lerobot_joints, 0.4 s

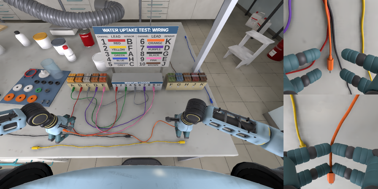R joints 24 59 -60 130 48 -87 67, 307 -199 44, 0 -1 -100, 100 -7 0, 0, tips 19 -6 109, 19 8 109, -19 9 109, -19 -9 109. L joints 11 95 -53 122 70 -52 20, 295 393 37, 0 0 -100, -96 29 0, 28, tips 19 22 109, 19 -22 109, -19 -22 109, -19 22 109. Torso joints 856. Base. Head 0 56. Camera 123 1 644, 56 0 -83, 0 -100 0
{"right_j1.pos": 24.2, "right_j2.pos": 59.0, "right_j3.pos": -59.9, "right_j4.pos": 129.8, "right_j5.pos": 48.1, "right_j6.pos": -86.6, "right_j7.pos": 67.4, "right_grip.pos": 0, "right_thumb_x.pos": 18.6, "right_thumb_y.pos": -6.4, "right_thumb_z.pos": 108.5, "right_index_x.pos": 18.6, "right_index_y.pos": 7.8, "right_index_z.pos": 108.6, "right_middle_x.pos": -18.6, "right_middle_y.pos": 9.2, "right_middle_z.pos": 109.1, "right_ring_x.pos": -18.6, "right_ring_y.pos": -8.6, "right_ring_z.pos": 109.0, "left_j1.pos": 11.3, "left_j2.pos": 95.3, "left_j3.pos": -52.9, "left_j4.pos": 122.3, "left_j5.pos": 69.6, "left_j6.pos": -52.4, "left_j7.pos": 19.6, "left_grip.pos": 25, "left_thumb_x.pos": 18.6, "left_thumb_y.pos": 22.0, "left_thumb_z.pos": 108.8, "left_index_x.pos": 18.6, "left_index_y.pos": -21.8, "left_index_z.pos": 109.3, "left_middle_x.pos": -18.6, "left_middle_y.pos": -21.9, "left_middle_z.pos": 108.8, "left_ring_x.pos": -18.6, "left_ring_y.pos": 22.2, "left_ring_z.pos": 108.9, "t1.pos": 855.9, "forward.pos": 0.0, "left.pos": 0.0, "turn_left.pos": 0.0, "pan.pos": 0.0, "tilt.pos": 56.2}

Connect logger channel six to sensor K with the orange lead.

{"right_j1.pos": 24.2, "right_j2.pos": 59.0, "right_j3.pos": -59.9, "right_j4.pos": 129.8, "right_j5.pos": 48.1, "right_j6.pos": -86.6, "right_j7.pos": 67.4, "right_grip.pos": 0, "right_thumb_x.pos": 18.6, "right_thumb_y.pos": -4.3, "right_thumb_z.pos": 107.2, "right_index_x.pos": 18.6, "right_index_y.pos": 5.2, "right_index_z.pos": 106.9, "right_middle_x.pos": -18.6, "right_middle_y.pos": 5.6, "right_middle_z.pos": 107.1, "right_ring_x.pos": -18.6, "right_ring_y.pos": -5.1, "right_ring_z.pos": 107.1, "left_j1.pos": 11.1, "left_j2.pos": 93.5, "left_j3.pos": -52.8, "left_j4.pos": 113.0, "left_j5.pos": 74.8, "left_j6.pos": -50.4, "left_j7.pos": 9.3, "left_grip.pos": 17, "left_thumb_x.pos": 18.6, "left_thumb_y.pos": 18.2, "left_thumb_z.pos": 109.8, "left_index_x.pos": 18.6, "left_index_y.pos": -17.3, "left_index_z.pos": 109.2, "left_middle_x.pos": -18.6, "left_middle_y.pos": -18.4, "left_middle_z.pos": 109.8, "left_ring_x.pos": -18.6, "left_ring_y.pos": 17.6, "left_ring_z.pos": 108.9, "t1.pos": 855.9, "forward.pos": 0.1, "left.pos": 0.2, "turn_left.pos": 0.0, "pan.pos": 0.2, "tilt.pos": 56.1}
